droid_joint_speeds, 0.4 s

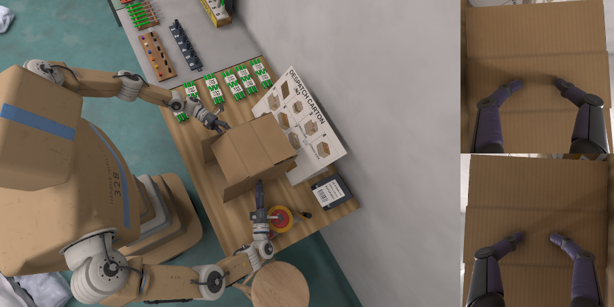R joints 43 31 -75 37 10 65 -123, 527 -204 134, 44 90 -1, 0 -1 -100, 44, tips 0 -31 146, 0 30 146. L joints 44 15 -75 42 6 47 -132, 529 24 134, 41 -91 2, -1 1 100, 53, tips 0 37 146, 0 -33 146. Torso joints 537. Base. Camera 280 -353 1133, 19 30 -94, 89 -45 4

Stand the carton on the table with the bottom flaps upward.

[0.11, 0.42, -0.09, 0.82, -0.17, -0.52, 0.30, 0.64, 0.000, 0.000, 0.000, 0.000, 0.000, 0.000, 0.07, 0.35, 0.03, 0.76, -0.21, -0.53, 0.30, 0.57, 0.000, -0.001, 0.003, 0.000, -0.006, 0.004, 0.000, 0.000, 0.000, 0.000]
